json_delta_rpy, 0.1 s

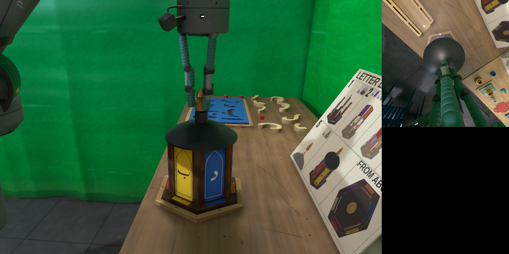R 402 -353 225, 2 1 -100, 5 -100 -1, 27. Base. Camera -200 -404 383, 93 11 -34, 12 -99 0

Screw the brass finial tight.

{"arm": {"rotation": {"roll": 0.1, "pitch": 0.1, "yaw": -12.3}, "grip": 0.16}}
